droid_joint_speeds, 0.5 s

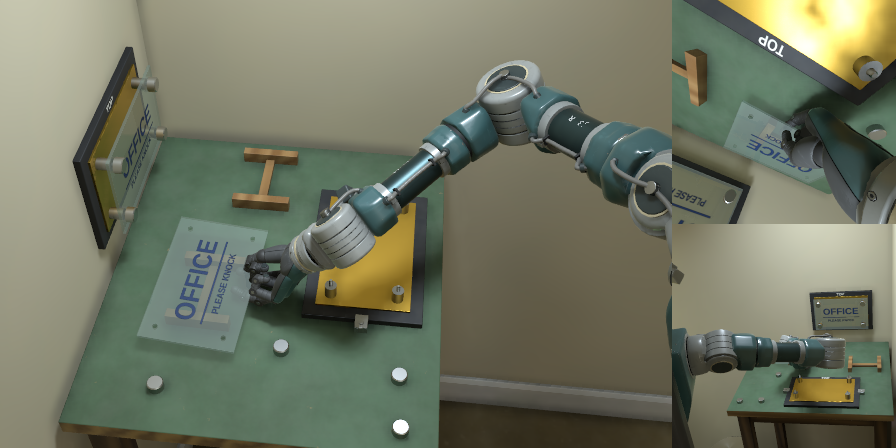R joints 29 72 -53 100 24 -53 -104, 560 -472 907, 87 -47 -16, -14 7 -99, 0, tips 23 69 107, 23 81 126, 3 39 67, -13 85 122, -20 37 55. Torso joints 748. Base. Camera 597 399 1919, -15 -67 -73, -98 21 1

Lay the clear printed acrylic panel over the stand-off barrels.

[0.01, 0.02, 0.01, 0.02, 0.02, -0.02, -0.01, 1.00, 0.019, -0.003, 0.000, 0.000, 0.000, 0.000, 0.008, 0.003, -0.010, 0.000, -0.010, -0.002, 0.000, 0.000, 0.000, 0.000, 0.000, 0.000, 0.000]
